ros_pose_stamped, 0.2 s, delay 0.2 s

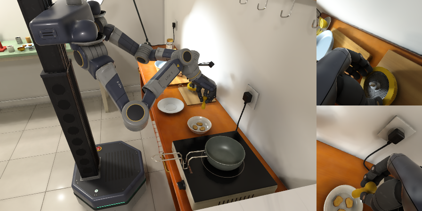R 543 -274 161, 0 0 -100, 97 -26 0, 5, tips 15 34 124, 24 55 125, 6 54 125, -10 43 56, -22 42 51. L 615 57 55, 0 0 -100, -40 -92 0, 50, tips 15 -14 124, 21 -79 125, 4 -79 125, -12 -80 122, -28 -82 109. Base. Camera 195 -991 688, 15 80 -58, 98 -20 -2
right_pose: {position: {x: 0.5428, y: -0.2740, z: 0.1614}, orientation: {x: 0.794, y: 0.608, z: 0.000, w: 0.002}}
right_gripper: {position: 0.0053}
right_thumb: {thumb_x: 0.0151, thumb_y: 0.0340, thumb_z: 0.1243}
right_index: {index_x: 0.0241, index_y: 0.0546, index_z: 0.1251}
right_middle: {middle_x: 0.0060, middle_y: 0.0540, middle_z: 0.1249}
right_ring: {ring_x: -0.0097, ring_y: 0.0429, ring_z: 0.0562}
right_little: {little_x: -0.0217, little_y: 0.0421, little_z: 0.0512}
left_pose: {position: {x: 0.6152, y: 0.0566, z: 0.0551}, orientation: {x: 0.979, y: -0.205, z: 0.001, w: 0.001}}
left_gripper: {position: 0.0504}
left_thumb: {thumb_x: 0.0149, thumb_y: -0.0140, thumb_z: 0.1244}
left_index: {index_x: 0.0208, index_y: -0.0794, index_z: 0.1254}
left_middle: {middle_x: 0.0040, middle_y: -0.0793, middle_z: 0.1251}
left_ring: {ring_x: -0.0124, ring_y: -0.0798, ring_z: 0.1217}
left_little: {little_x: -0.0275, little_y: -0.0821, little_z: 0.1093}
base: {forward: 0.0000, left: 0.0000, turn_left: 0.000}

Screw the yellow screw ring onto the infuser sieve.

right_pose: {position: {x: 0.5424, y: -0.2732, z: 0.1618}, orientation: {x: 0.794, y: 0.608, z: 0.000, w: 0.002}}
right_gripper: {position: 0.0000}
right_thumb: {thumb_x: 0.0167, thumb_y: 0.0449, thumb_z: 0.1212}
right_index: {index_x: 0.0221, index_y: 0.0478, index_z: 0.1226}
right_middle: {middle_x: 0.0056, middle_y: 0.0488, middle_z: 0.1229}
right_ring: {ring_x: -0.0099, ring_y: 0.0424, ring_z: 0.0559}
right_little: {little_x: -0.0212, little_y: 0.0416, little_z: 0.0515}
left_pose: {position: {x: 0.6152, y: 0.0562, z: 0.0453}, orientation: {x: 0.916, y: -0.401, z: -0.001, w: 0.001}}
left_gripper: {position: 0.0501}
left_thumb: {thumb_x: 0.0152, thumb_y: -0.0139, thumb_z: 0.1242}
left_index: {index_x: 0.0209, index_y: -0.0800, index_z: 0.1255}
left_middle: {middle_x: 0.0040, middle_y: -0.0794, middle_z: 0.1250}
left_ring: {ring_x: -0.0124, ring_y: -0.0796, ring_z: 0.1217}
left_little: {little_x: -0.0277, little_y: -0.0820, little_z: 0.1089}
base: {forward: 0.0000, left: 0.0001, turn_left: 0.000}
